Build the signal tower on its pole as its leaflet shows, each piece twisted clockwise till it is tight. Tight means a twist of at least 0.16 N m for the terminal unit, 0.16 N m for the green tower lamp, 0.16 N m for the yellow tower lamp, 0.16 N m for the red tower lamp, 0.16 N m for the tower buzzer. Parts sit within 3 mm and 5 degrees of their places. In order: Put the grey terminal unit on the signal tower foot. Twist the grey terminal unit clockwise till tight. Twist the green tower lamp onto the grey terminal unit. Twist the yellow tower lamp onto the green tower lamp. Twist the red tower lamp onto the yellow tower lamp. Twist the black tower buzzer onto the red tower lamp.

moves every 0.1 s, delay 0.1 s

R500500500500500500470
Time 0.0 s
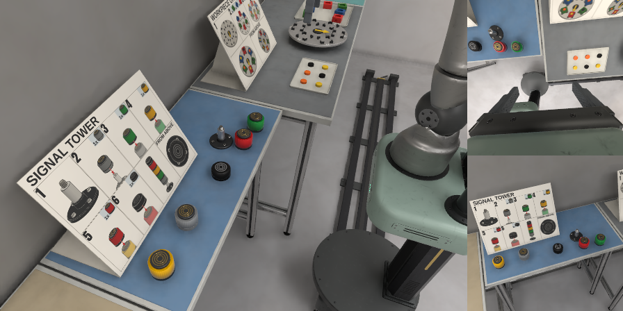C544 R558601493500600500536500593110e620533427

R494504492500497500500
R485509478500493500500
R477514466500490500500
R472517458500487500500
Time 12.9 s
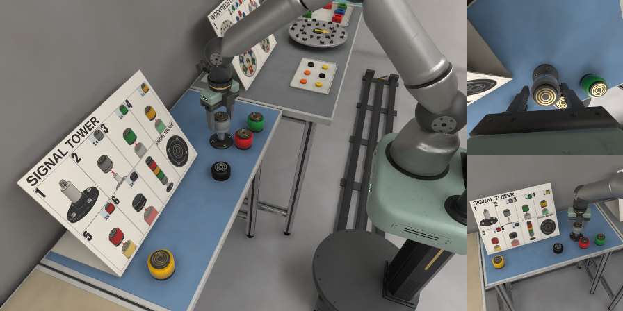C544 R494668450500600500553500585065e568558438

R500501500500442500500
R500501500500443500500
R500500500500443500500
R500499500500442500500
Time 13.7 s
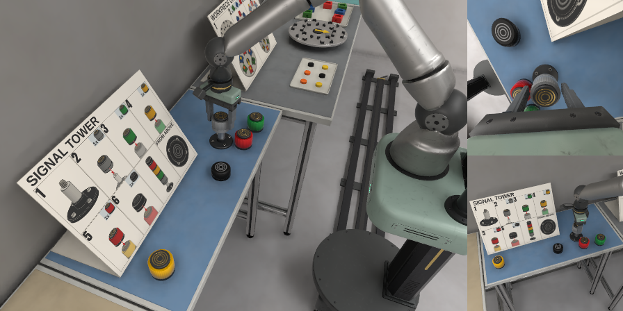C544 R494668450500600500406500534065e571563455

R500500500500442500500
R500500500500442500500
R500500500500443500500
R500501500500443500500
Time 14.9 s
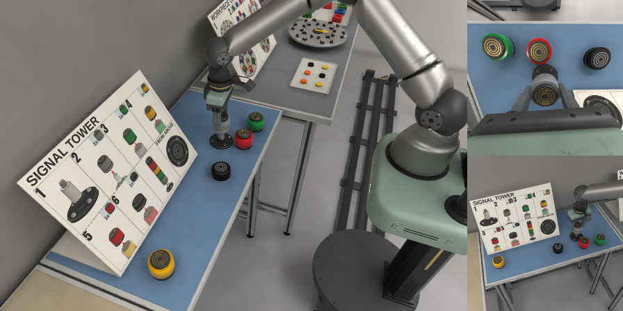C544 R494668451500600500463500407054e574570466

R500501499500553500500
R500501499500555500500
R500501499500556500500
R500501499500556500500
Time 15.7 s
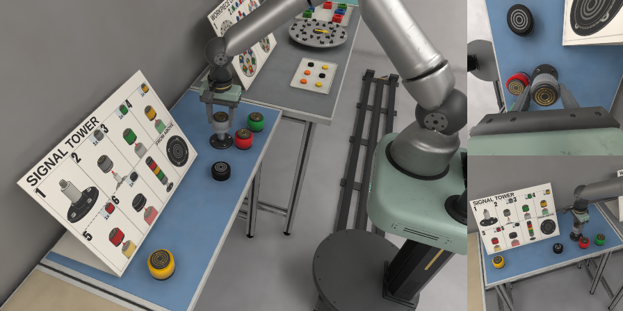C544 R494668451500600500411500546054e571561451

R500501499500556500500
R500501499500556500500
R500501499500556500500
R499501499500556500500
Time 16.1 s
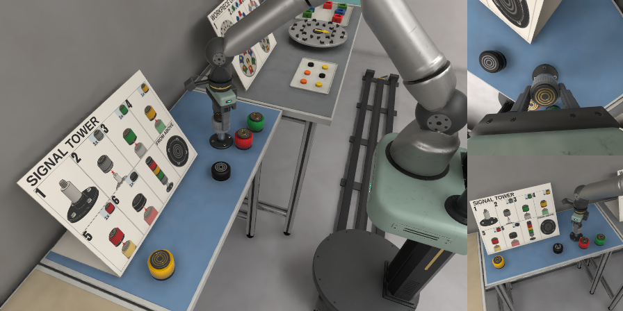C544 R494668451500600500478500598054e569559443

R499501499500556500500
R500501499500556500500
R500501499500556500500
R500500500500556500500
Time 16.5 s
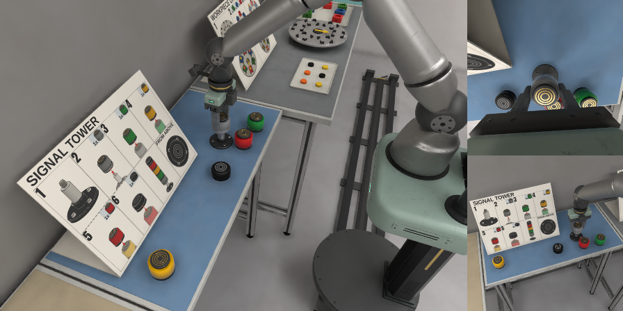C544 R494668450500600500560500580054e567558435

R500500500500556500500e496500486
R500500499500556500500
R500500499500556500500
R500500499500556500500
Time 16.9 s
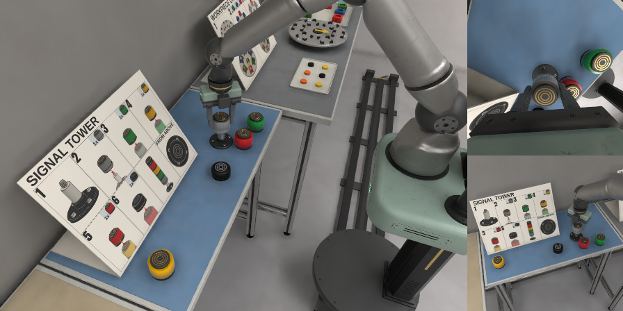C544 R494668450500600500600500506054e565558428

R500500500500556500500
R500500500500556500500
R500500500500556500500
R500500499500556500500
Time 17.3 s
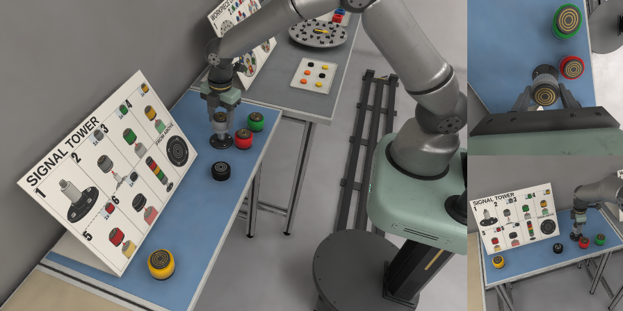C544 R494668450500600500569500428054e563559420

R500500499500556500500
R500500499500556500500
R500500499500552500500
R500500499500532500500
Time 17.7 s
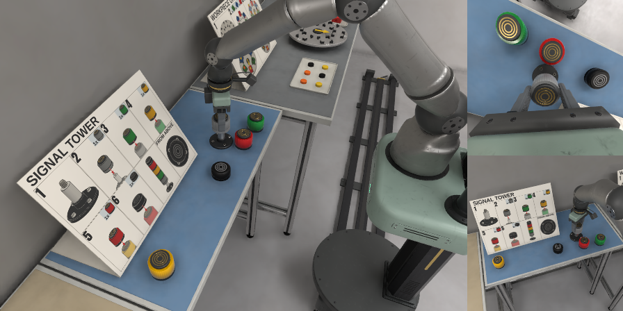C544 R494668451500600500491500400054e560561413

R500500499500511500500
hold
hold
R500500499500500500511
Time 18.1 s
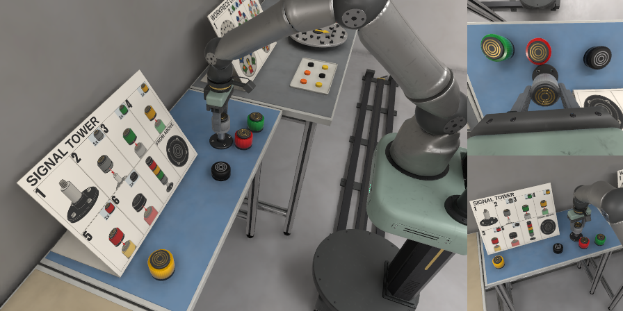C544 R494668451500600500472500404054e560561412

R500500499500497500500
R500500500500478500500
R500500501500459500500e505495518
R500499501500448500500
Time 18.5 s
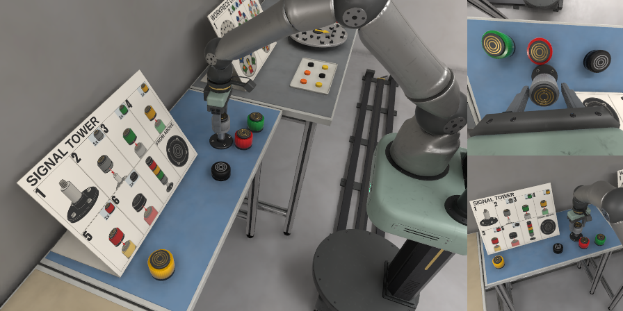C544 R494668450500600500494500400065e561560415

R500499500500444500500
R500500499500443500500
R500500500499442500500
R500500500499442500500
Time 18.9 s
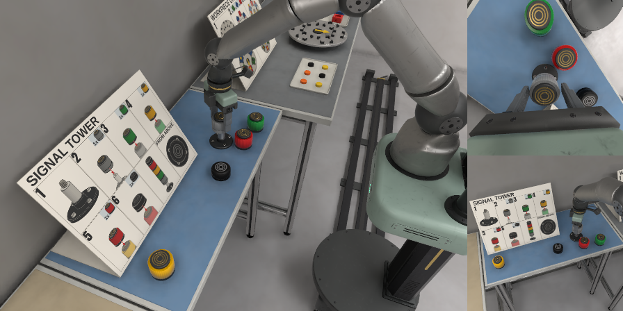C544 R494668450500600500572500431065e564558423

R500501500500442500500
R501501500500443500500
R501500501500443500500
R500500501500442500500
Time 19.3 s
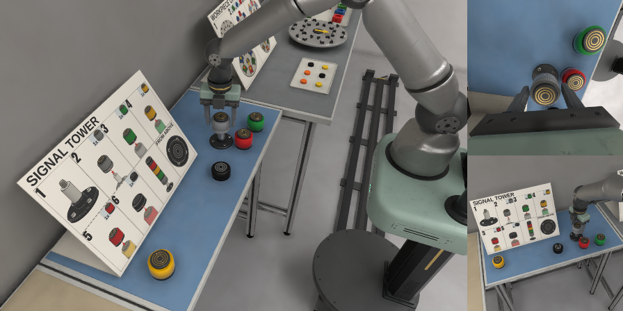C544 R494668450500600500599500512065e566558431

R500500500500442500500
R500500500500443500500
R500500500500443500500
R500500500500442500500
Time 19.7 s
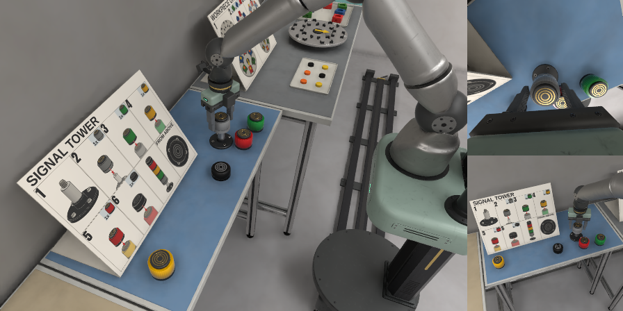C544 R494668450500600500553500585065e568558438

R500500500500442500500
R500501500500443500500
R500501500500443500500e504506521
R500500500500442500500
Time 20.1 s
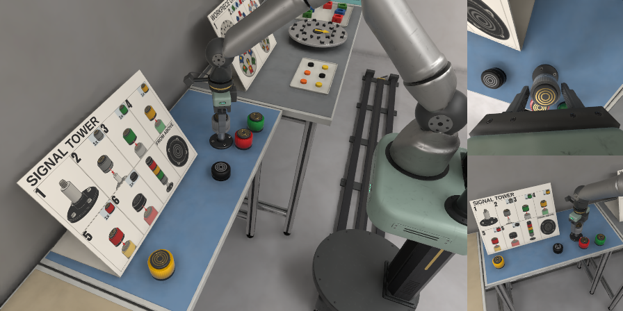C544 R494668450500600500467500594065e570560446

R500499500500443500500
R500500499500443500500
R500500500500442500500
R500501501500442500500
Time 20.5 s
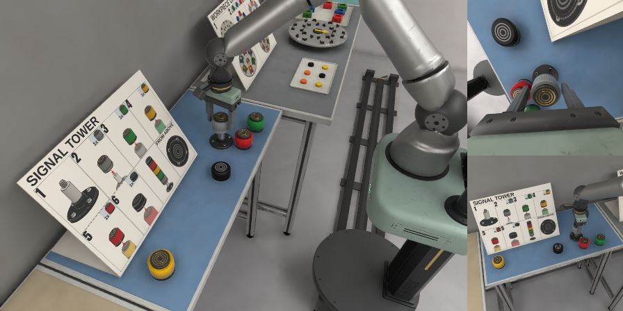C544 R494668450500600500406500533065e571563455

R500500500500443500500
R500500500500443500500
R500500500500443500500
R500501500500443500500e504513521
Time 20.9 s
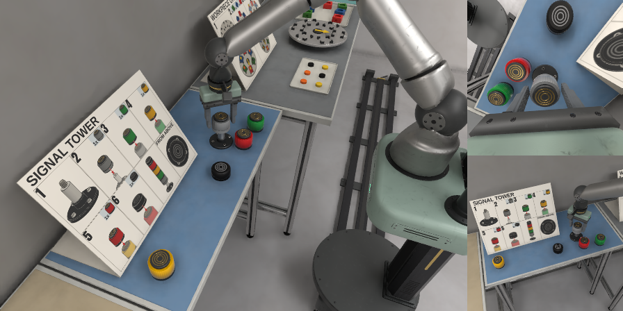C544 R494668450500600500415500448065e573567462

R500500500500445500500
R500500500500458500500
R500500499500474500484
R500500500500487500500
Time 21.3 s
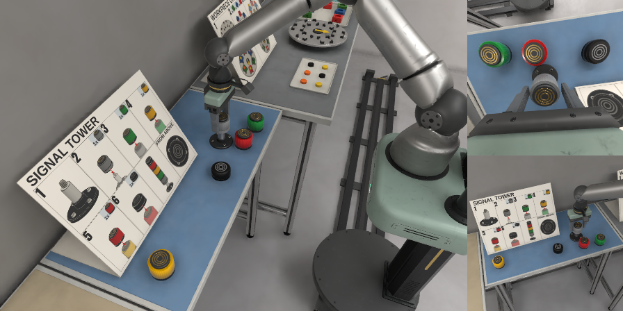C544 R494668450500600500471500404064e574571468

R500500499499498500500
R500501499499514500500
R500501499500530500493
R500501499500543500504
